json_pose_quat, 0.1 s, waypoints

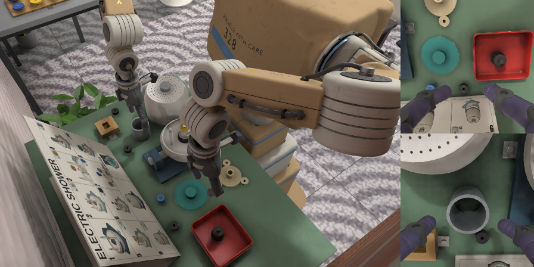R 383 -136 91, 0 0 -100, 1 100 0, 68, tips 0 -43 146, 0 42 147. L 370 201 186, 0 0 -100, 0 100 0, 34, tips 0 26 146, 0 -25 146. Base. Camera 565 477 831, -33 -49 -80, -83 56 0
{"right": {"position": [0.383, -0.136, 0.091], "rotation": [0.002, -0.003, -1.000, -0.001], "gripper": 0.068, "thumb": [0.000, -0.043, 0.146], "index": [0.000, 0.042, 0.147]}, "left": {"position": [0.370, 0.201, 0.186], "rotation": [0.002, -0.002, -1.000, 0.000], "gripper": 0.034, "thumb": [0.000, 0.026, 0.146], "index": [0.000, -0.025, 0.146]}, "base": [0.000, 0.000, 0.000]}

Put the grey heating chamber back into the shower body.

{"right": {"position": [0.384, -0.136, 0.066], "rotation": [0.002, -0.006, -1.000, -0.001]}, "left": {"rotation": [-0.002, 0.004, -1.000, -0.003]}}
